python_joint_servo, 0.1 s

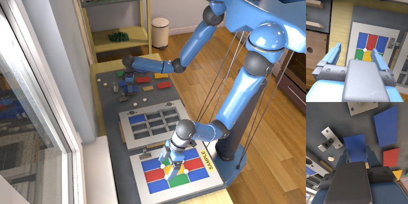R joints 12 21 86 0 -106 3, 553 -315 60, 1 -1 -100, -26 -97 0, 54. L joints 22 18 118 1 -112 -22, 528 397 218, 37 14 -92, 3 -99 -14, 94. Torso joints 711. Base. Camera 701 870 1152, -17 -67 -72, -96 26 -1
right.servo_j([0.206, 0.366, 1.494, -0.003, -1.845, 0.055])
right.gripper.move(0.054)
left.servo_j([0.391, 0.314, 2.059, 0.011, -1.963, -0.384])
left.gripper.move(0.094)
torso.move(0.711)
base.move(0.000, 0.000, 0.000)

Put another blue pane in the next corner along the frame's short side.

right.servo_j([0.174, 0.361, 1.627, 0.010, -1.933, 0.069])
right.gripper.move(0.044)
